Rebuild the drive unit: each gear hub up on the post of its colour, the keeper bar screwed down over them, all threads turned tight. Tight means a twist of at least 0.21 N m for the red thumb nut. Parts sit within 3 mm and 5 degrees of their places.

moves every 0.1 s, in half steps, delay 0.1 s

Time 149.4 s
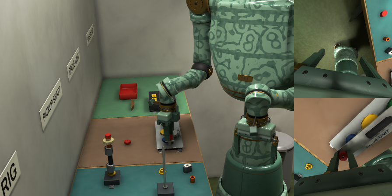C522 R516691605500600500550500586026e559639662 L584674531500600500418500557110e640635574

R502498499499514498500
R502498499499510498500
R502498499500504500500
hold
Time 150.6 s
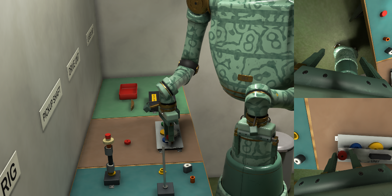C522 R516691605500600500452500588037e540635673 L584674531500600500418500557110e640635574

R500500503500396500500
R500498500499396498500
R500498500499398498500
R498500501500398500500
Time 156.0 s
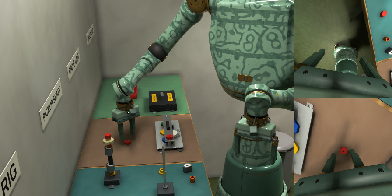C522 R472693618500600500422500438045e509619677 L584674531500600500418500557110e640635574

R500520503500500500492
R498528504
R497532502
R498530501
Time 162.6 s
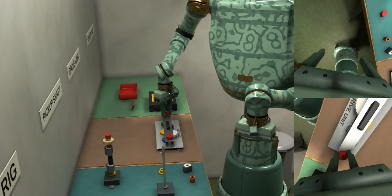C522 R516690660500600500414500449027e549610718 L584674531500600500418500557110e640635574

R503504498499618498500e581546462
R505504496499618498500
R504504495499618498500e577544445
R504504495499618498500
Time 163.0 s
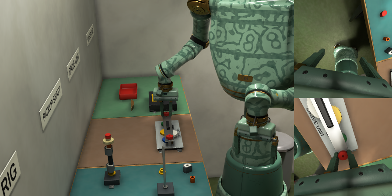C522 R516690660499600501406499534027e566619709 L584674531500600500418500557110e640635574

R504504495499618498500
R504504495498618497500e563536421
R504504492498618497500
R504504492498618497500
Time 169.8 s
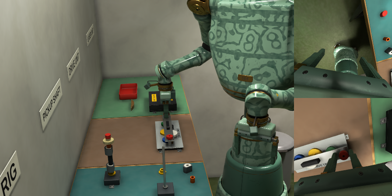C522 R516690660500600500482500598037e571622705 L584674531500600500418500557110e640635574

R501500504500382500500
R502500503498384501500
R501498502498384501500
R500498503500382500500e425458533
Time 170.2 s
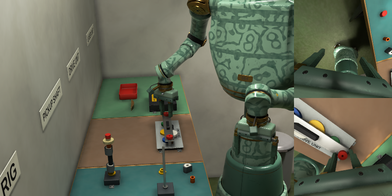C522 R516690661500600500412500548037e555612717 L584674531500600500418500557110e640635574

R498500501500382500500
R498500501500382500500
R498498501500382500500
R501498502500382500500e424456505
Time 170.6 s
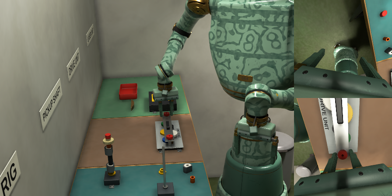C522 R516691661500600501408500460037e536602721 L584674531500600500418500557110e640635574

R501498502498384501500
R500498500498384501500
R498498501500382500500e424458482
R498500501500382500500
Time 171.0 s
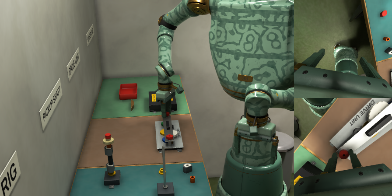C522 R516690661500600500473500404037e520593719 L584674531500600500418500557110e640635574

R500500500500382500500
R500498500500382500500e441468471
R500498500500382500500
R500498500500382500500
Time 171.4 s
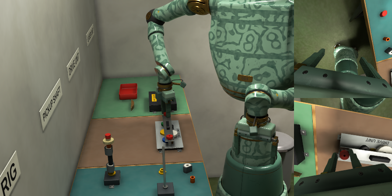C522 R516691661500600500559500419037e507586712 L584674531500600500418500557110e640636574

R498498501500382500500e468480477
R498500501500382500500
R500500500500400500492
R500498500500482500500
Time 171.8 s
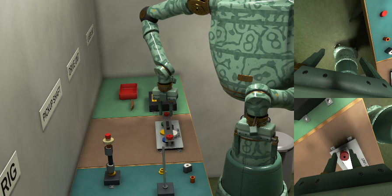C522 R516691661500600500600500490030e501583708 L584674531500600500418500557110e640635574

R498498501500570500470e513506510
R497498500500612500500
R494498499500620500500e530514523
R492500499500622500500
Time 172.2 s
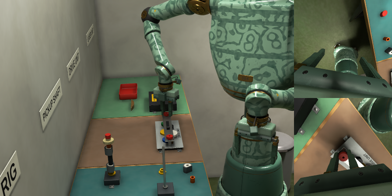C522 R517691660501600500572500431027e506585711 L584674531500600500418500557110e641635574

R490500500501622502500e544522529
R490500503501622502500e555526534
R488500504501622502500e563532531
R489500506501622502500e570536527
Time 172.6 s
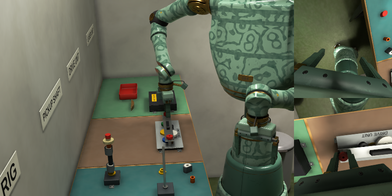C522 R518690660502600499491500400027e517591717 L584675531500600500418500557110e641635574

R488500507502622503500e577540523
R489500508504622502500e580542517
R492500509504622502500e583544511
R494502509504622502500e584544502
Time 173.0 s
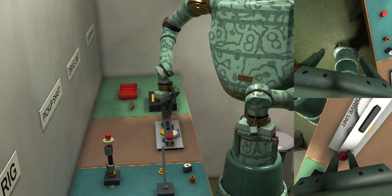C522 R517690659501600499416500445027e533601721 L584675531500600500418500557110e640636574

R496502511503622500500e586544495
R497502510503620500500e586546485
R498502511503620500500e583544478
R500502510503622498500e582544469
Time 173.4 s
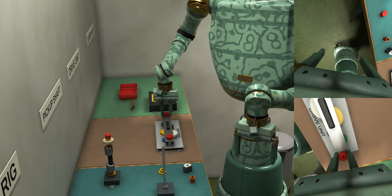C522 R516690659500600499405500531026e551610718 L584674531500600500418500557110e640635574

R502502509503622498500e580544460
R503502508500622497500e578542454
R505502506500622497500e575540447
R504502505500622497500e571540437
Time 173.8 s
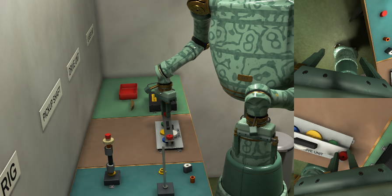C522 R515690660499600500465500594026e567620708 L584675531500600500418500557110e640635574

R505502504500622497500
R506502501500622497500
R504502499498614497500
R506502498498572497500
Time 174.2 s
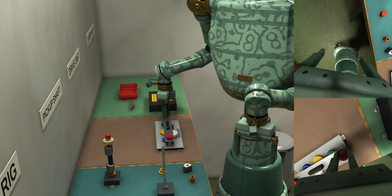C522 R515690661499600501549500587026e580627692 L584674531500600500418500557110e640636574

R505502496499528498500
hold
hold
R503502498499454498511
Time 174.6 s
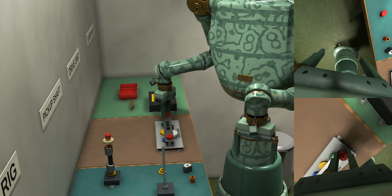C522 R515690661499600501559500581026e581628690 L584674531500600500418500557110e640636574

R503502500499404498500
R504502502500384500500
R502500506500382500500
R501498504500382500500
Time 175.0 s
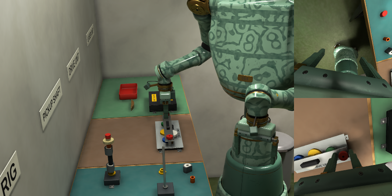C522 R516691661500600500482500598037e570621705 L584674531500600500418500557110e640636574

R502498503500382500500
R501498502500382500500
R500500503498382501500
R500500503498384501500e428456534
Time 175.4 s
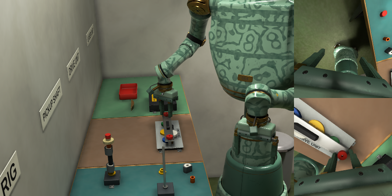C522 R516691661500600500412500547037e554612717 L584674531500600500418500557110e640636574

R500498503500384500500
R501498502500382500500
R500498500500382500500e423456510
R498498501500382500500
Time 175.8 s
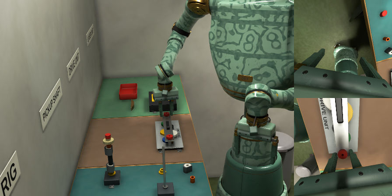C522 R516691661500600500408500461037e537602721 L584674531500600500418500557110e640636574

R498498501500382500500
R498500501500382500500e424458489
R500500500500384500500
R500498500500384500500
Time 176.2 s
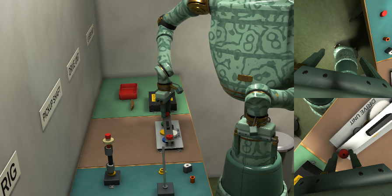C522 R516691661500600501473501404037e520593719 L584674531500600500418500557110e640635574

R500498500499382498500e434462472
R500498500499382498500
R498498501500382500500
R500498503500382500500
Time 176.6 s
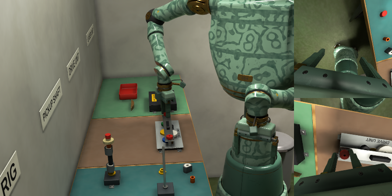C522 R516691661500600500559500419038e506586712 L584674531500600500418500557110e641635574

R500498503500382500500e470482480
R500498503500382500500
R501500502500398500491
R500500500500482500500
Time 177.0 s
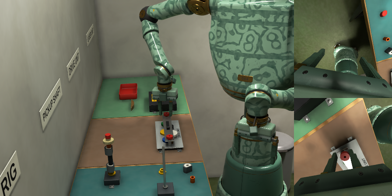C522 R516691661500600500600500491036e501583708 L584674531500600500418500557110e640636574

R502500499500570500464e514508512
R496500498500612500500
R492500499501622502500e530516523
R490500500501622502500
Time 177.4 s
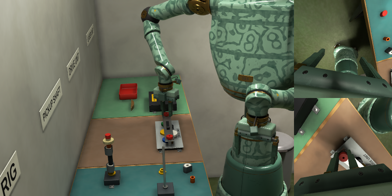C522 R518691661501600500572499431026e505585711 L584674531500600500418500557110e640636574

R487500502501622502500e544520529
R485500504501622502500e554526532
R484500505502622503500e561530532
R485500506502622503500e568534527
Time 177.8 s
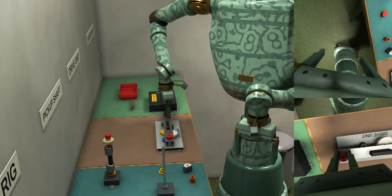C522 R518691659502600499491499400026e516591717 L584675531500600500418500557110e641635574

R484500509502622503500e575538524
R484500512504622502500e579540519
R486500515506622501500e581542512
R489502516506622501500e582544503
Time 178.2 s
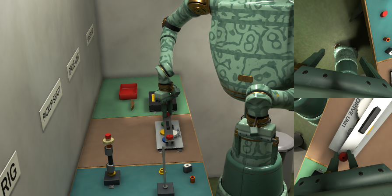C522 R517691659501600498416500445026e533600721 L584675530500600500418500557110e640636574

R490502517506620501500e584544495
R493502518506622501500e583544488
R496502518506622498500e582544479
R499502518505622496500e581542472
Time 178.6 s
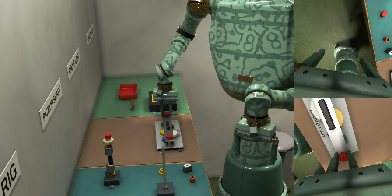C522 R516691659499600498405500531026e551610718 L584675531500600500418500557110e640636574

R502502516505622496500e578542464
R504502515504620495500e575540457
R507502512502620496500e573540448
R508502511502622496500e570538440
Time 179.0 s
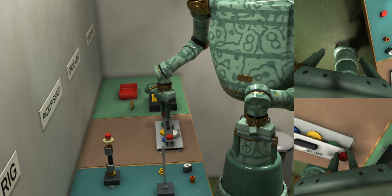C522 R515691660499600500465500594026e567620709 L584675531500600500418500557110e640635574

R509502508499622496500e567536433
R509502506499622496500
R508502501499614496500
R509502498499574496500
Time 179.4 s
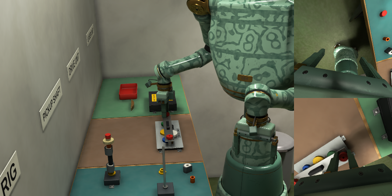C522 R515691661499600501549500587026e579627693 L584674531500600500418500557110e640635574

hold
hold
hold
R506502498499454498511
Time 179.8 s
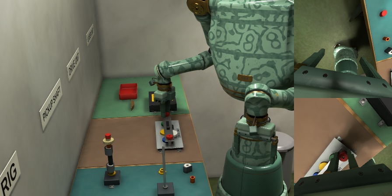C522 R515691662499600501559500581026e580628691 L584674531500600500418500557110e641635574

R504502499499404498500
R506502501499384498500
R504500505500382500500
R502498506500382500500
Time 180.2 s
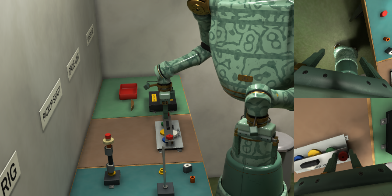C522 R515691661499600500482500598037e569621706 L584674531500600500418500557110e641635574

R501498504500384500500
R501498502500384500500
R501500502500382500500
R500500503500382500500e427456532
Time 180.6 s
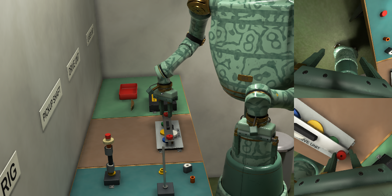C522 R516691661500600500412500547037e553611717 L584674531500600500418500557110e641635574

R498498501500382500500
R500498500500382500500
R498498501498382501500e424456509
R500498503499384498500
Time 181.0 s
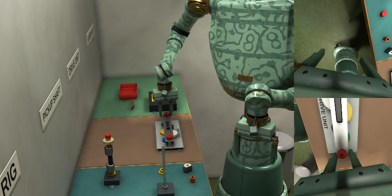C522 R515691661499600500408500460037e536602721 L584674531500600500418500557110e641635574

R501498502500384500500
R500500500500382500500e423458487
R498500501500382500500
R498498501500382500500
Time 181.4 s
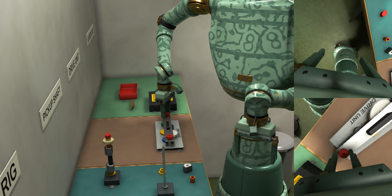C522 R515691661500600500473500404038e519592718 L584674531500600500418500557110e641635574

R500498500500382500500e436466471
R501498502499382498500
R504498505499382498500e454472472
R501498504500382500500
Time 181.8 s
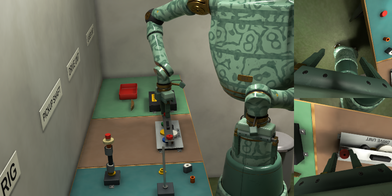C522 R516691661500600500559500419038e506586712 L584674531500600500418500557110e641635574

R499498506501382502500
R498498504501382502500
R498498504500398500491
R498498501500480500500e500500500
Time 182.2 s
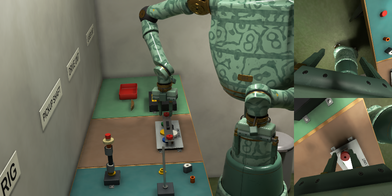C522 R516691661501600500600499490031e501582707 L584674531500600500418500557110e641635574

R493500500501570502469
R493500498500612500500
R487500500501622502500e526512521
R484500499502622503500e535518526
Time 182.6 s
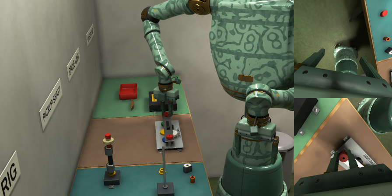C522 R518691661502600500572498431027e505585711 L584674531500600500418500557110e641635574

R481500502502622503500e544522529
R481500504501622504500e551524532
R480500507504622505500e560530530
R480500510504622505500e569534529
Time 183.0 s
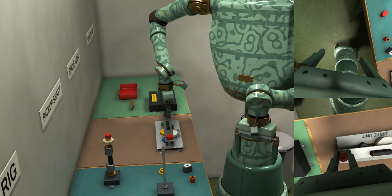C522 R518691659502600499491499400026e516591717 L584675530500600500418500557110e641636574

R481502512504622505500e575538524
R481502514505622504500e579540519
R483502518507622502500e581542512
R484502519506622501500e582544503
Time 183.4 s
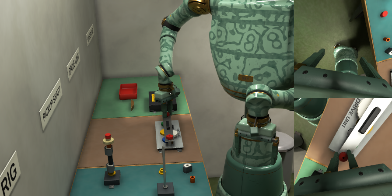C522 R517691658501600498416500445026e532600721 L584675530500600500418500557110e641635574

R487502520506622501500e582544496
R490502520507620500500e582544489
R493502520507620500500e580544480
R496502521506622498500e580544473
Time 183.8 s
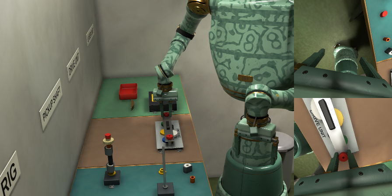C522 R516691659500600498405500531026e550610718 L584675531500600500418500557110e641635574

R499502518505622496500e578544464
R500502517505622496500e575542457
R504502515504622495500e573540448
R505502514502622496500e570540440
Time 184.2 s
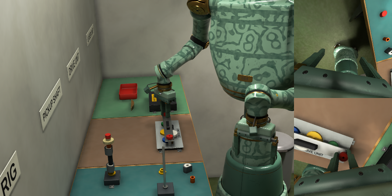C522 R515691660499600499465501594026e566619709 L584674531500600500418500557110e641635574

R506502511502622496500e567538433
R506502508502622496500
R506502505500612497500
R506502501500572497500
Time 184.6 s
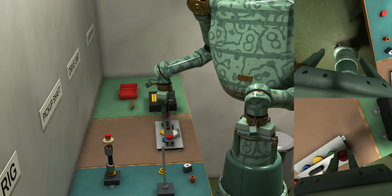C522 R515691661499600500549500587026e579626694 L584674531500600500418500557110e641635574

hold
R504502499
hold
R504502499499504498500
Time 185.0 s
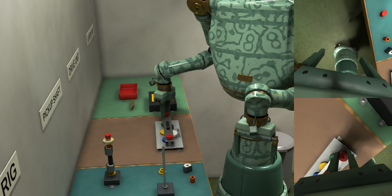C522 R515691662499600500559500581026e580627692 L584674531500600500418500557110e641635574

R504502499499512498500
R503502498499518498500
R503502498499518498500
R503502498499516498500
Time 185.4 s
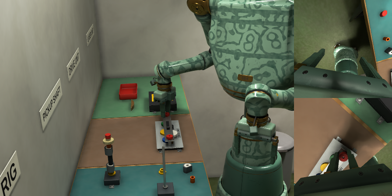C522 R515691662499600500566500575026e581628690 L584674531500600500418500557110e641635574

hold
hold
R503502498499460498511
R502500499499416498500
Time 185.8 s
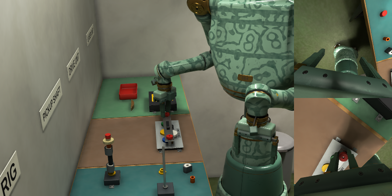C522 R515691661499600500559500581031e580627692 L584674531500600500418500557110e641635574

R503500500500398500500
R502500503500396500500
R502500503500396500500
R501498502500396500500
